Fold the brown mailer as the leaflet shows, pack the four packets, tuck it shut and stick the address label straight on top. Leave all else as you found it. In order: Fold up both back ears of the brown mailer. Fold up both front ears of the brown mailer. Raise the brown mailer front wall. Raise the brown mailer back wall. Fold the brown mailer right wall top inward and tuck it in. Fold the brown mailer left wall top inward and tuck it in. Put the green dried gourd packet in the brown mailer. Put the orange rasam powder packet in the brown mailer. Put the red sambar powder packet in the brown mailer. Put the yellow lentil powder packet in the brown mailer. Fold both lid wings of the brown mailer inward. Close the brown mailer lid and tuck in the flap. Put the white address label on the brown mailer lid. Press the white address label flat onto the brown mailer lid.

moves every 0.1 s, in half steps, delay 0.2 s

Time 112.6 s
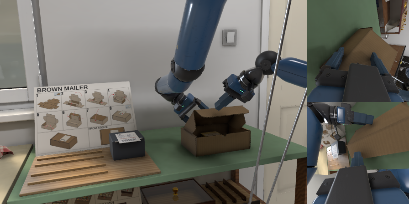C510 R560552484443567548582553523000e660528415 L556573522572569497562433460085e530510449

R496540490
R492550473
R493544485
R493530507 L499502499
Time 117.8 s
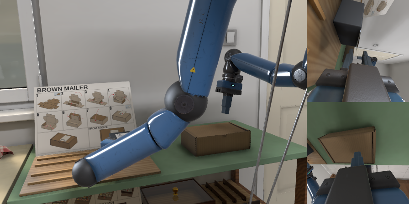C510 R577564517482597486594521526000e627521458 L481575464537500593500400500029e523527397

L491498536
L491500530
L495500517
hold
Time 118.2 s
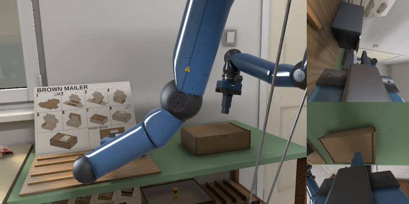C510 R577564518482597486594521526000e627521458 L480575469537500593500400500024e520527399

hold
L500500500500500500476
hold
hold
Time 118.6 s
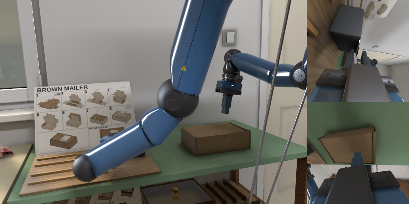C510 R577564518482597486594521526000e627521458 L479575471537500593500400500018e519526400

hold
L500498500
hold
hold
